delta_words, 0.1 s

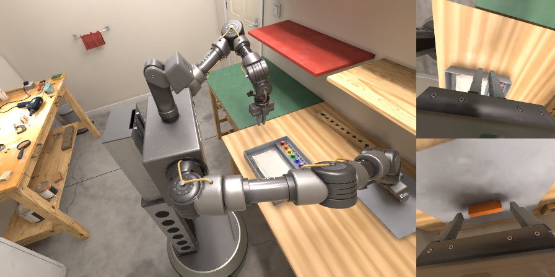R 588 813 444, 50 85 16, -31 0 95, 104. L 157 722 810, 0 100 -1, 96 1 30, 15. Base. Camera 860, -11 70 71, 99 16 0

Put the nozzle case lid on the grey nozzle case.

R right 8 down 12 away 3 tipaway 0 L right 0 B500500500
